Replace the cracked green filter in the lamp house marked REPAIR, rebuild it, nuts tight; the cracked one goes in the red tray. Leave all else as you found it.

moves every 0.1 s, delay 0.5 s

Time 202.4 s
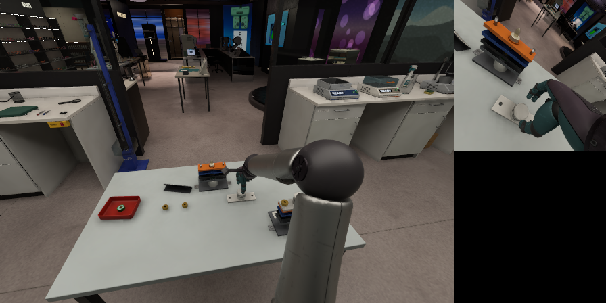C533 R515648404500600500487500599049t515515624i523578625m506579625r490540566l478539560e538545306

R501508499
R500503499
hold
Rt500506500i500494500m500494500
Rt500512500i500488500m500488500
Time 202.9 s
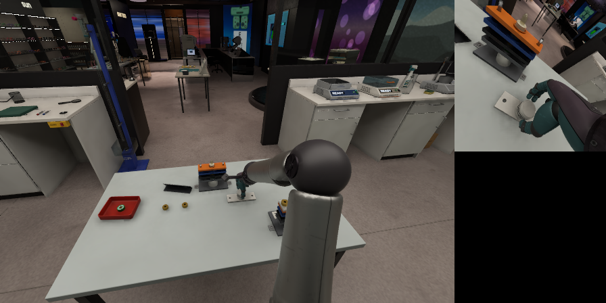C533 R515658404500600499487501599049t515515624i523578625m506579625r490540566l478539560e536548312

Rt500512500
Rt500503500i500499500m500499500
Rt501513497i499497499m500497498r500500498l501500498
Rt502524493i499492497m499492496r500500497
Rt502527492i499488497m499488496l501500497
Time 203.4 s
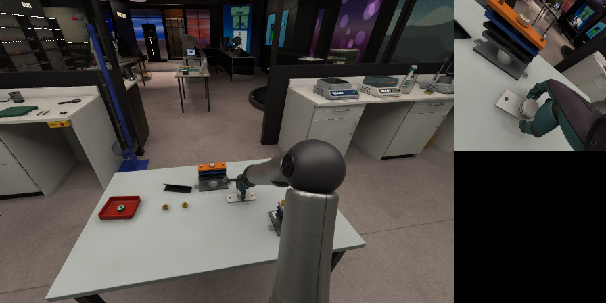C533 R515659404500600500487500599048t515515624i523578625m506578625r490540566l478539560e536549312

Rt502527491i499484496m499485495r500500497
Rt502526492r500500497l501500497
hold
Rt502527492r500500497l500500498
Rl500500498
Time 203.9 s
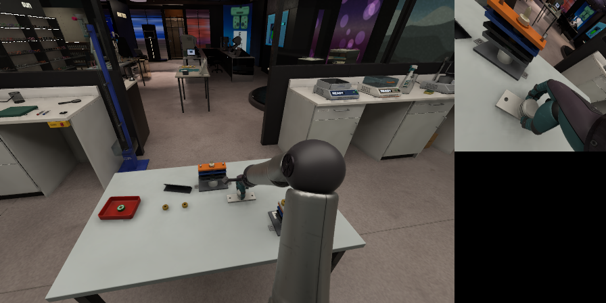C533 R515659404500600500487500599034t515523624i524572625m506573625r490540564l479539558e536549312

R501498499
R501492499r500501498l500501498
R500485499e505496493
R500474499e507493487
R500466499r500501498l500501499e508491483
R501456500e508489479
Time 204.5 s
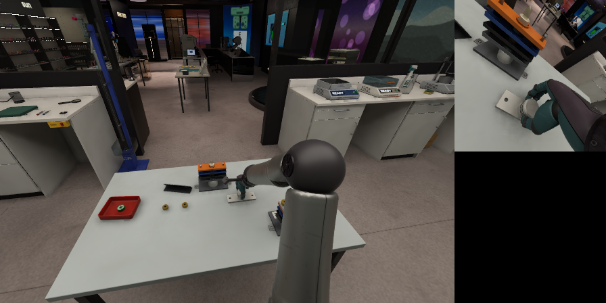C533 R515659404500600500487500599033t515523624i524571625m506572625r490540559l479539554e536549312

R500449500e507489476
R500445499t503528491r499502499l500501499e505489475
R500443499e503490476
R500443499
R499443500
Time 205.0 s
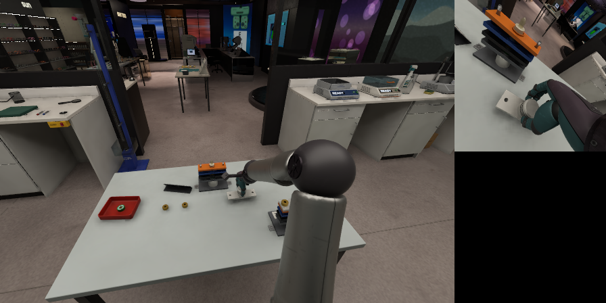C533 R515651404500600500487500599033t515523624i524571625m506572625r490541557l478541552e538546306

R492449504
R483458510
R469473518
R460487525
R454496529500499500500
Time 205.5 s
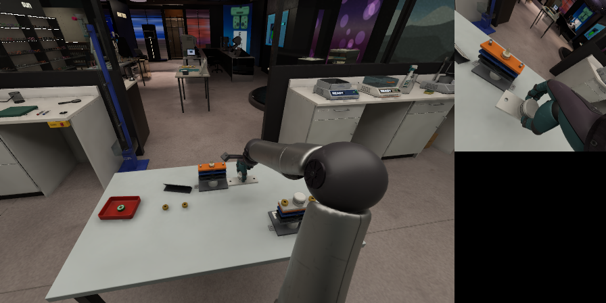C533 R515627404500600500487500599033t515523624i524571625m506572625r490543556l478542551e539541296

R452499530
R452499530501499500500
R453499528501499500500
R458499525
R465500521
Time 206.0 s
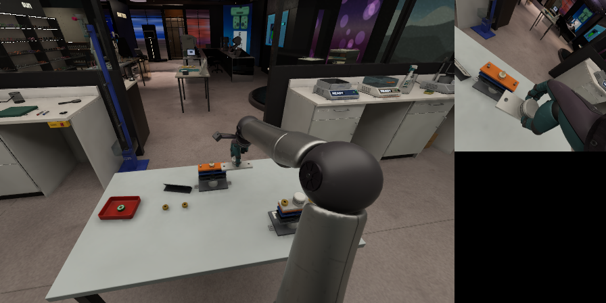C533 R505614411500600499487501599033t515523624i524571625m506572625r490543556l478542551e535543303

R478504514
R488509507
R497508502
hold
hold
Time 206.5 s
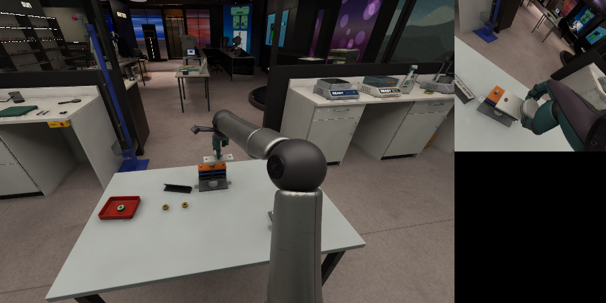C533 R485614423500600499485501599033t515523624i524571625m506572625r490543556l478542551e527551317

hold
R500502499
R499506499500501500500
R499511499500502500500
R500513499
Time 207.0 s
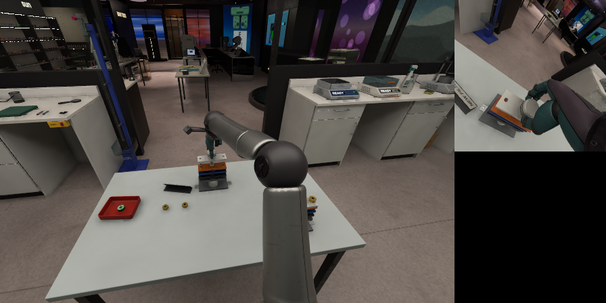C533 R480617426500600500485500599033t515523624i524571625m506572625r490543556l478542551e525553319

R501512498
R501509499
R501506499
R501505499
R501503499t504528491i497485496m500486496
hold
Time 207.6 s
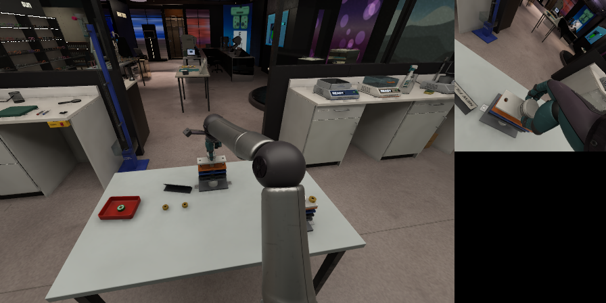C533 R480620426500600500487500599033t515523624i524571625m506572625r490543556l478542551e524554320

hold
hold
R501503499
R501506499e503503504
R501508499
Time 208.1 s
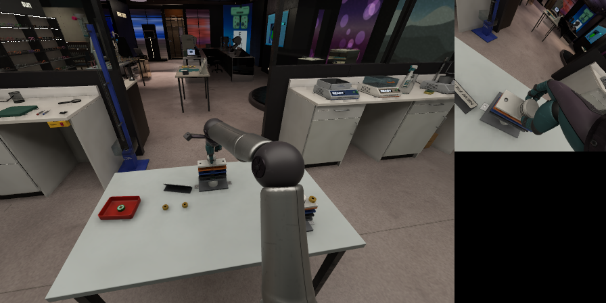C533 R480624426500600500487500599034t515523624i524571625m506572625r490543556l478542551e524554320

R501507499
hold
hold
hold
Rt502521494i499489498m500490497
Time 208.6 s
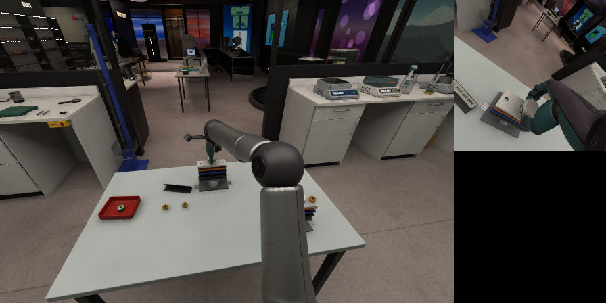C533 R480625426500600500487500599034t516523624i523571625m506572625r490543556l478542551e524554321

Rt500507498i500496499m500496499
Rt500499500i500501500m500501500
Rt500497500i500503500m500503500
Rt500496500i499505500m500505500
Rt500492500i500508500m500508500r500498504l501498503
R500500499t500494500i500505500m500504500r500499504l500499503
Rt500497500i501502500r500498507l500499504
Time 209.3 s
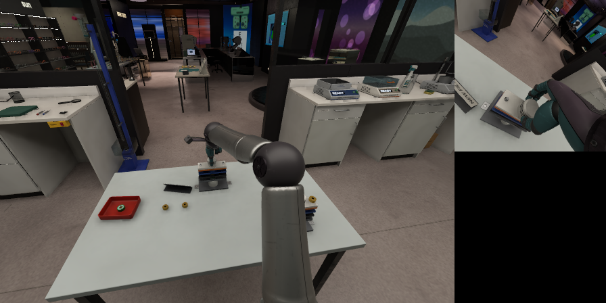C533 R480627426500600500487500599034t516522624i523571625m506572625r490543556l478542551e524555321

R501498499l500499502
R501490499r500500504l501498504
R500481498t500506500i500495500m500495500r500500504l501499505
R492473492
R481472484i500495500m500495500
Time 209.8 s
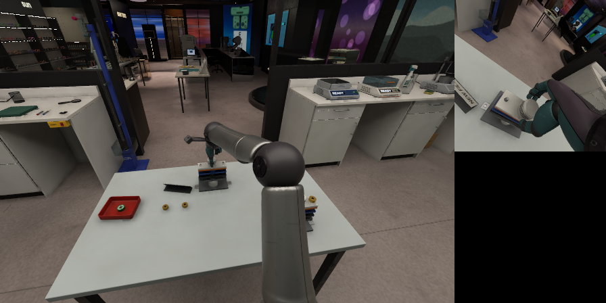C533 R480627426500600500487500599050t515514624i523579625m506580625r490541559l478541554e524555321

R467480474500499500500t500504500i500496500m500496500
R458490467i500498500m500498500
R453497463500499500500t500512498i499494499m500494498r500500498l500500498
R451499462t500504499i500497499m500497499r500500499l500500499
R451499461t501513497i499492499m500493498r500500498l500500498
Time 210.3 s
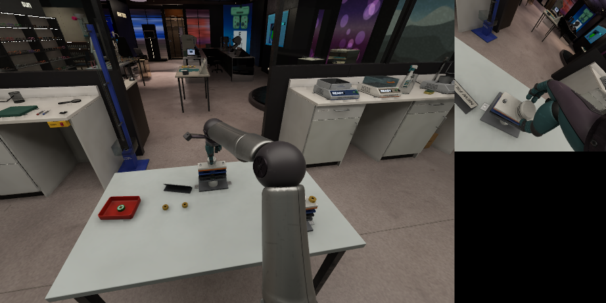C533 R478621425500600500487500599041t515519624i524575625m506575625r490541566l479539559e523553319

R450499461t499495501i501502501m500502501r500500501l501500501
R451499461500499500500
R451500461e482499491
R452505462t500496501i500502500
R454513464
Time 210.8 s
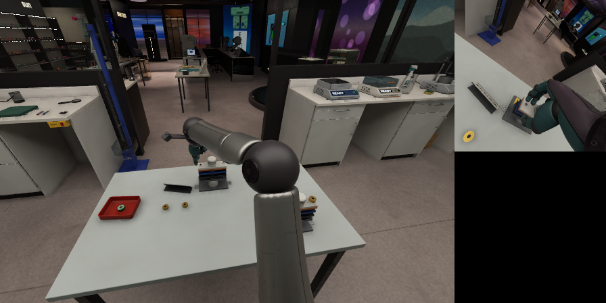C533 R460617411500600500486500599026t516527623i523569624m506569624r490541565l478539559e515549311

R462528470
R473542478
R486554487
R494559494500499501500
R499559498
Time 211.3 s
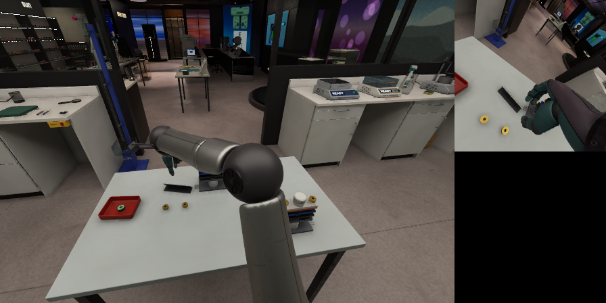C533 R440618397500600500485500599033t515523624i524571626m506571625r490541566l479539559e508548308

R501555499
R501545499
R501533499
R501518499
hold
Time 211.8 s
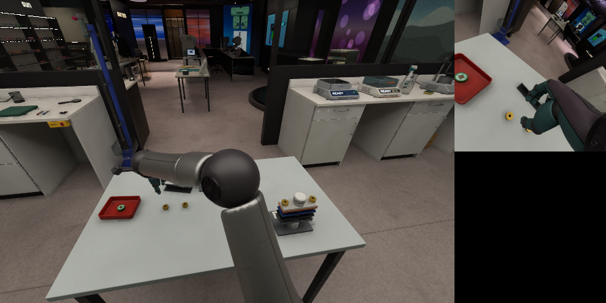C533 R429636388500600500485500599034t515522625i524571625m506571625r490541566l479539559e500551308

hold
hold
hold
R501499500
hold
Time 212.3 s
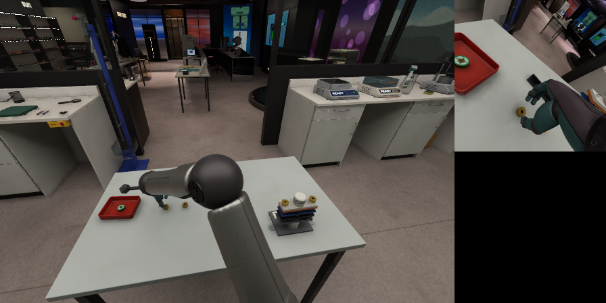C533 R428655388500600500484500599034t515522625i524571625m506571625r490541566l479539559e493556312

R502499500
R502499500
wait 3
R502506500e500503505
R503513500
R503519500
R502519500
R501516499
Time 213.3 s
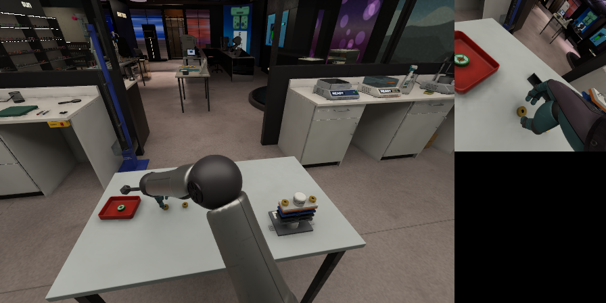C533 R429655388500600500484500599034t515522625i524571625m506571625r490541566l479539559e493556312

R501511500
R501506499
hold
hold
Rt500506500i500495500m500495500
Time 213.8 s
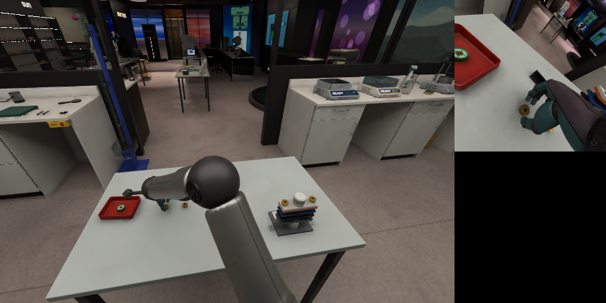C533 R429661388500600500484500599034t515522625i524571625m506571625r490541566l479539559e492559314

Rm500490500
Rt500506500i500495500m500495500
Rt500505500i500495500m500495500
Rt500502500i500495500
Rt500508498i499497499m500496499r500500499l500500499
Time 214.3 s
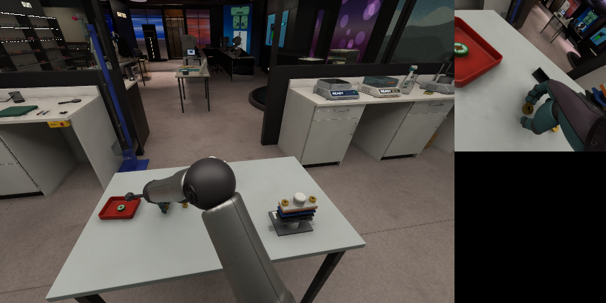C533 R429664388500600500484500599034t515522625i524571625m506571625r490541566l479539559e491560314

Rt501516495i499494498m500492497r500500497l500500497
Rt502523492i498492497m500490496
Ri499490497m500490495r500500497
Rt502522492i498488496m499487494r500500497l501501498
Rt502522492l501501498
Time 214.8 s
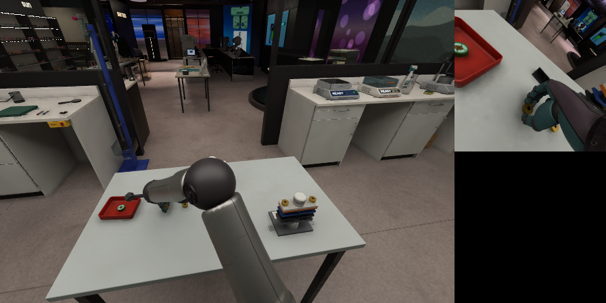C533 R429664388500600500484500599021t515528625i524564626m506563626r490541566l479539559e491560314

Rt502523492r500500497l501501498
Ri498488496r500500497l500500498
Rt502524491l500500498
R501498500r500501497l500500498
R501491500l500501498
